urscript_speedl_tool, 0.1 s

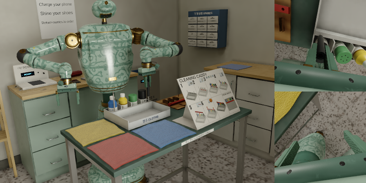R -455 496 1548, 2 99 -16, -100 0 -9, 110. L 48 435 1668, 1 100 -1, -80 1 -60, 17. Base. Camera 610, -1 27 96, 100 5 0

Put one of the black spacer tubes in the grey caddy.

speedl(in_tool([0.000, 0.000, 0.000, 0.00, 0.00, 0.00]), a=5) # right
rq_move(0) # right
speedl(in_tool([0.000, -0.001, 0.010, 0.00, 0.00, 0.00]), a=5) # left
rq_move(255) # left
set_base([0.000, 0.000, 0.00])
